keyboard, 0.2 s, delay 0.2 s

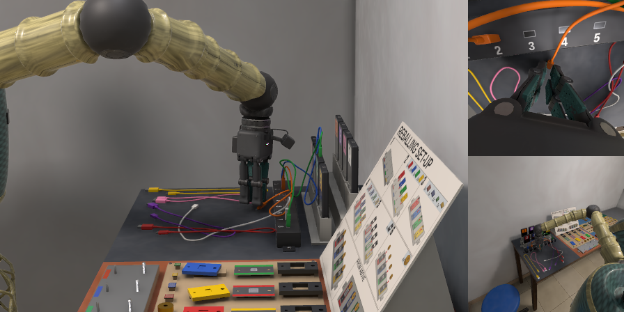R 29 487 1648, -6 100 -7, -41 -9 -91, 11. Base. Camera 521, -1 23 97, 100 3 0

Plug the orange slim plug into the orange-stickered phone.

> a2 r2 i3 e6 j4 x1
